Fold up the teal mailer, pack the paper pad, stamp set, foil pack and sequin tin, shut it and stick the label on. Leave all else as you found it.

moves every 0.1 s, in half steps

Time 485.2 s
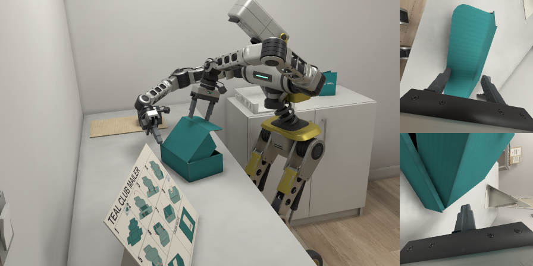C521 R452655628538557427527418450000e470613728 L493634636470593482420464452070e562562601

R522562453500496500500 L492498504500496500500
R524556460e509524456
R517530482 L497504501499498502500
R511510498 L497520501498500506500
R509506505 L496538501494500511500
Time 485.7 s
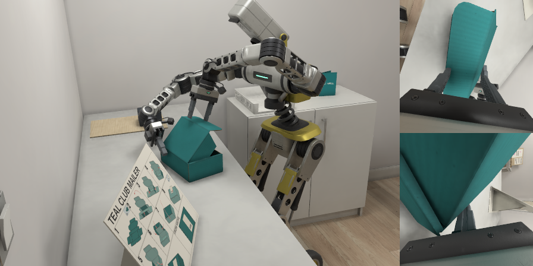C521 R458666621540557428528418450000e472618721 L491635636468593480421463451070e561563602

L491546495492500512500e488504511
L487546494492500510500e485506512
L482542490496500507500e483514507
L479536487499500502500
L477526486504500493500
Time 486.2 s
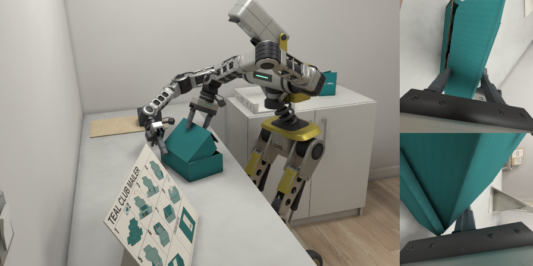C521 R458666622539557428528418450000e472618722 L488646634462589476424455452070e557566604

L479518487509500486500
L486510491508500490500
hold
R502500501500498500500
hold
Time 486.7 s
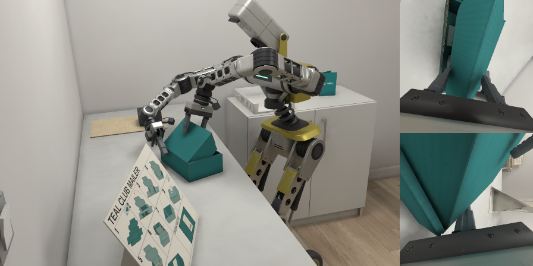C521 R458666622540557428528418450000e472618722 L485649633469593481421463450070e555570602

hold
L498506499502500494500
L499512502507498486496
L501516503510498482500
L501516503509500486495
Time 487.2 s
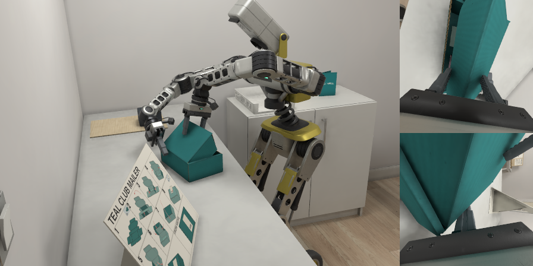C521 R458666622540557428528418450000e472618722 L485650633476596485419472448067e554573602

L504524506
L508526507503500499497
L508528507499500502500
L509526505500500500500
L505518504e497502503
